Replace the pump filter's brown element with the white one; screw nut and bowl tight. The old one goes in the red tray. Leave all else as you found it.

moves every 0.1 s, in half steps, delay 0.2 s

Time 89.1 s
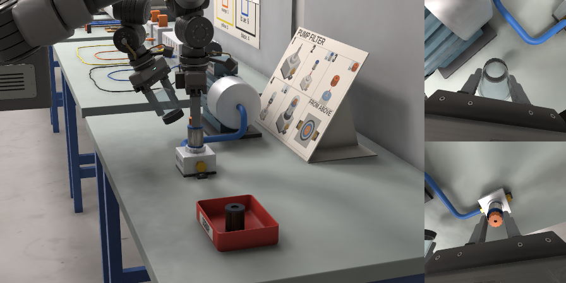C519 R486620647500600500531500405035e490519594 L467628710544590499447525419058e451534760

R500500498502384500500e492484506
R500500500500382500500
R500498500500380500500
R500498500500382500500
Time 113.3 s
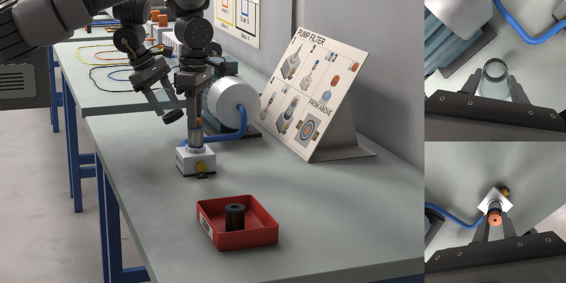C519 R486620647500600501450500413026e492522592 L466628710544590499447525419058e451534760

R504500501500616500500
R504500499500616500500e503512495
R502500499500608500500
R502500499500596500500
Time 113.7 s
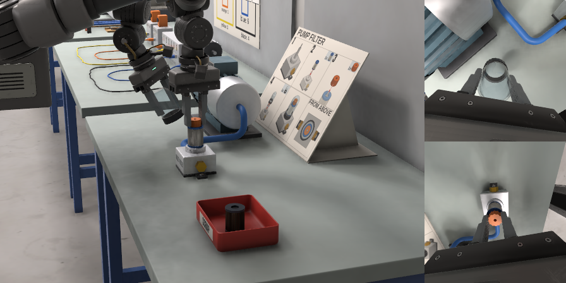C519 R486620647500600500403500476026e493525592 L466628710544590499447525419058e451534760

R502500499500586500500
R502500500500582500500e502506499
R502500500500582500500
R502500500500584500500
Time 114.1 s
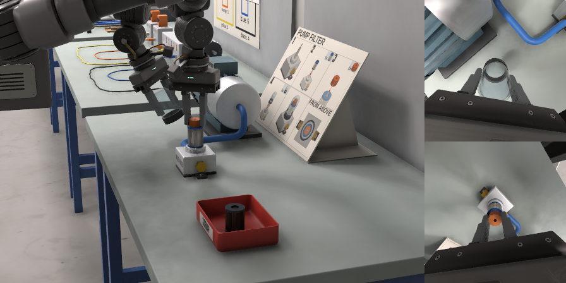C519 R486620647500600500411500546026e493527591 L466628710544590499447525419058e451534760

R502500500500566500500
R502500500500538500500
R500500498
hold
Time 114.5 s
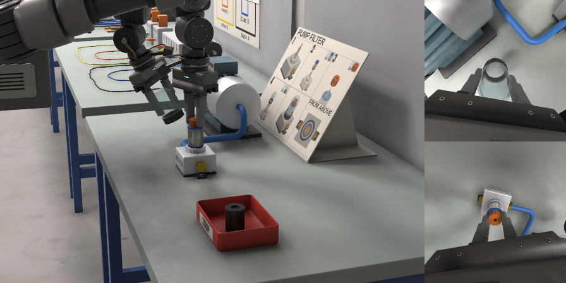C519 R487620647500600500437500578026e494529591 L467628710544590499447525419058e451534760

hold
R499500498500502500518
hold
hold
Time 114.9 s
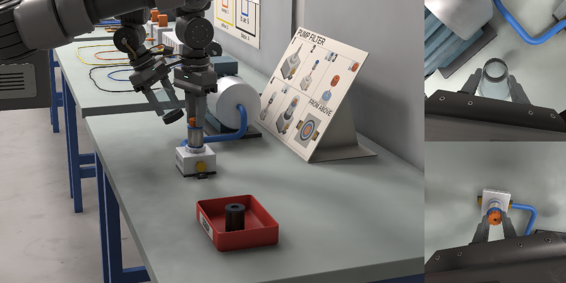C519 R487620647500600500439500579026e494529591 L467628710544590499447525419058e451534760

hold
R500486502
R500460502
R502444499e486450490 L502488492500498502500
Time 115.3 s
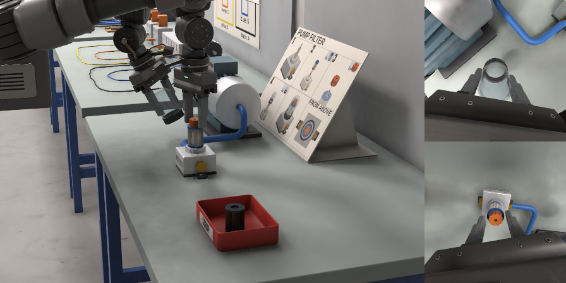C519 R487620647500600500439500580044e494528590 L467628710544590499447525419058e451534760

R504444493500500498500e480438489 L505470479499494506500
R510456482501500496500e479444483 L510446459497490514500
R517470473501500494500 L516424440495486521500
R532484452501500488500 L522414423494484525500
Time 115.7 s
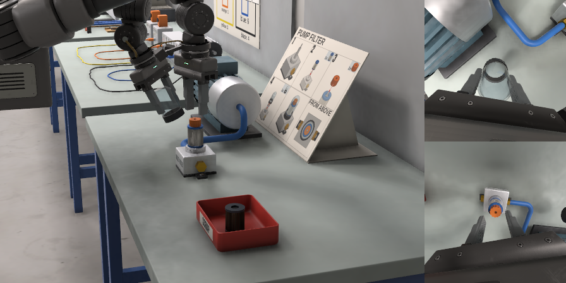C519 R488609646501600500439501580044e490518588 L468623706540591500449522417058e451527756

R553494424501500480500 L525420409494484525500
R568502401500500473500 L528438398494484525500
R575504390501500471500e487502398 L532458388496482524500
R578504387501500469500e482506393 L536478383497484522500
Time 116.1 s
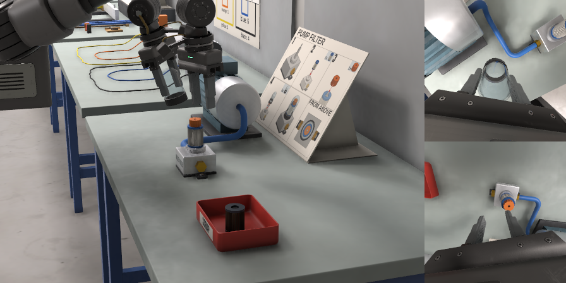C519 R495607635512599501440506580044e489516575 L472609692526597500455512411058e452513743

R578502389503500470500e476514392 L536494383497486520500
R575502390501502469500 L536504383498488518500
R575502392501502469500 L536510383498488516500
R568500403501500471500 L533510397499488514500e510522387
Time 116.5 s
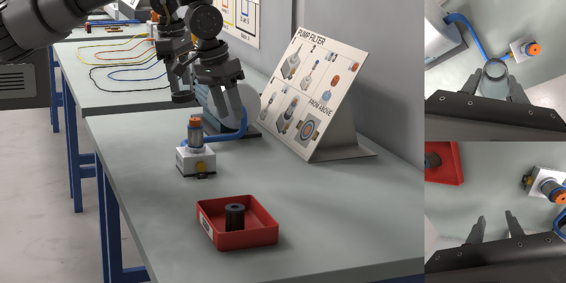C519 R512608612532595503442517580044e484519552 L479605668510599500465504407058e458514720

R553500422501500478500 L527506420500490510500
R532500450500500484500 L518502449499494506500
R513498480 L507500479
hold
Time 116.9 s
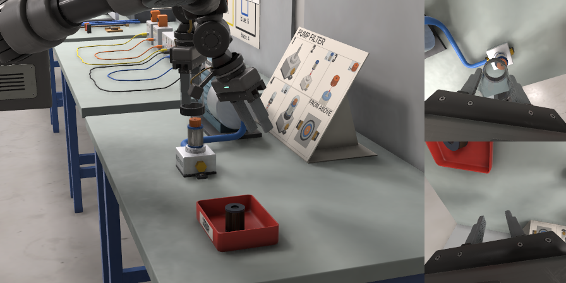C519 R525608592549587503447527580044e478525536 L486607647500600500472500404058e459518701

hold
hold
L498514500
R500500498 L498528500
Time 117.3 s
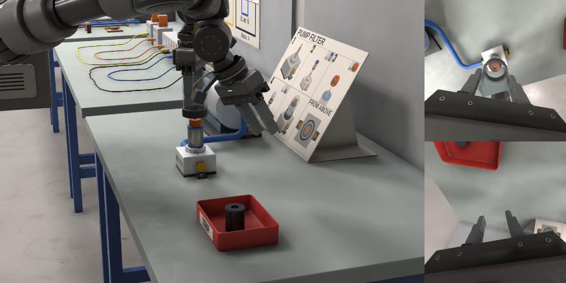C519 R525608593550587503447528580044e478526535 L486607647500600499472499404058e459519700

L498546501
L499556504
R500500502 L498564501
L500562500
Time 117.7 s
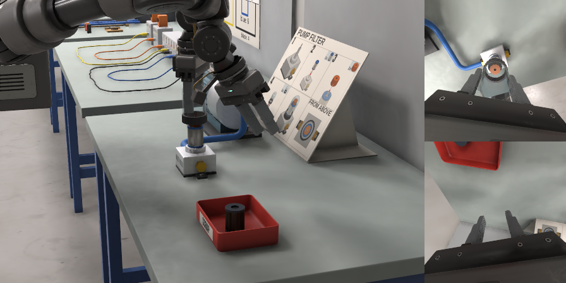C519 R525608592550587503447528580044e478526535 L486613647500600500472500404058e461525700

L500548500
L500532500
L500518500
L500510500
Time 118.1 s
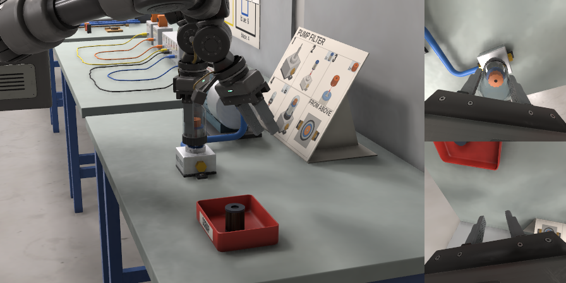C519 R525608592550587503447528580044e478526535 L486625647500600500472500404058e463532700

hold
hold
hold
L496502501500546500500
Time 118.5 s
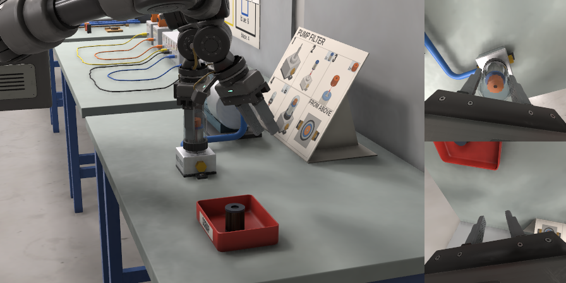C519 R525608592550587503447528580044e478526535 L486627647500600500472500404058e463533699

L496502501500590502500
L496502501500614500500
L496502501500618500500e491472486
L496502501500618500500
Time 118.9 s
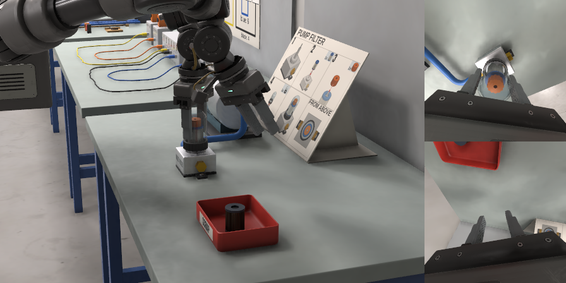C519 R525608592550587503447528580044e478526535 L486627647500600500438500422058e463530698

L496502501500616500500e495484488
L496502501500618500500e499498496
L494502501500618500500
L494502501500618500500e500502498
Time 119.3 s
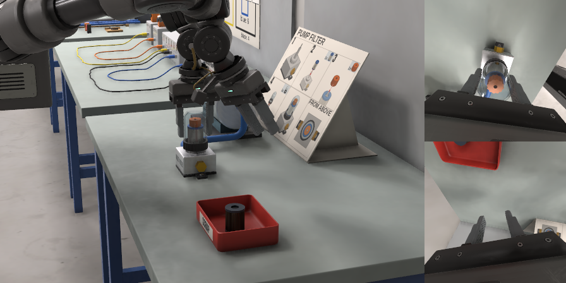C519 R525608592550587503447528580044e478526535 L486627647500600500400500492058e461526697

L494502501500618500500e503508503
L492502500500616500500e502506500
L492502500500616500500e500502500
L492502500500618500500e499498498
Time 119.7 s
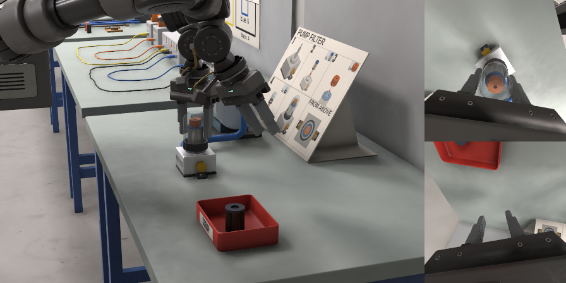C519 R525608592550587503447528580044e478526535 L487627647500600500426500567058e461527696

L492502500500618500500e500500500
L491502502500618500500e501502504
L491502502500618500500e501502504
L491502502498616500500e501500504
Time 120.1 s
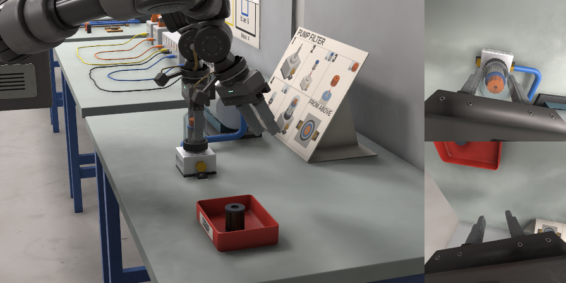C519 R525608592550587503447528580044e478526535 L487627647500600500509500600058e461527696

L491502504498616500500e501500504
L491502504498616500500e501502502
L491502504498618500500e503504507
L493502504498618500500e503504507
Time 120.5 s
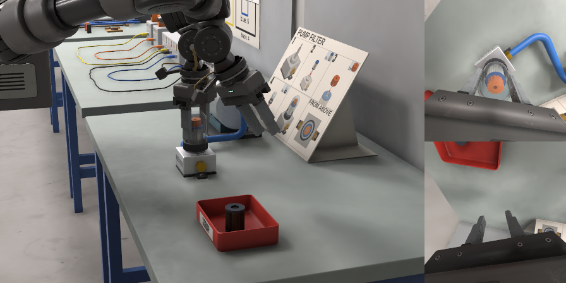C519 R525608592550587503447527580044e478526535 L487627647500600500578500562058e461526695

L493502504498618500500e501500504
L493502504498618500500e503502507
L493502504500618500500e501500504
L495502505500616500500e501500506
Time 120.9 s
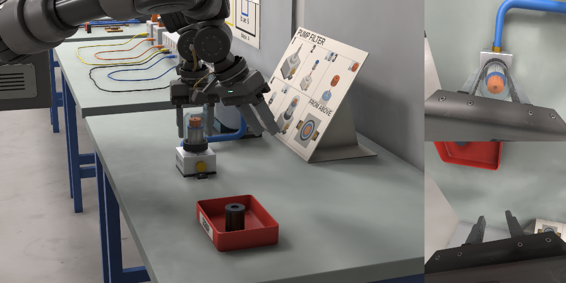C519 R525608592550587503447528580044e478526535 L486627646500600500600500496058e461526695

L495502505500616500500
L495502505500616500500
L495502505500610500500
L497502503500574500500
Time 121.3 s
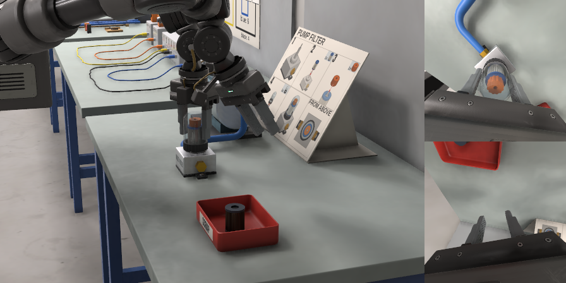C519 R525608592550587503447528580044e478526535 L486627647500600500565500424058e460524694

hold
hold
hold
L497502503500502502510
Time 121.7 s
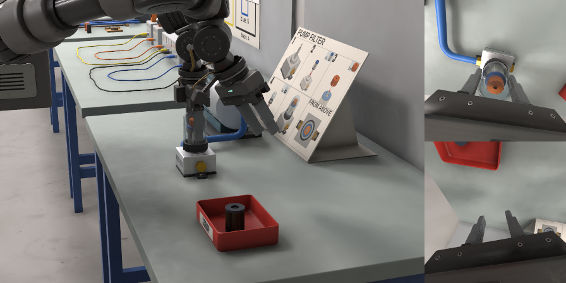C519 R525608592550587503447528580044e478526535 L486627647500600500529500404058e459522693

L497502503500502502509
hold
hold
L500500500500492500500
L498498500500454500500
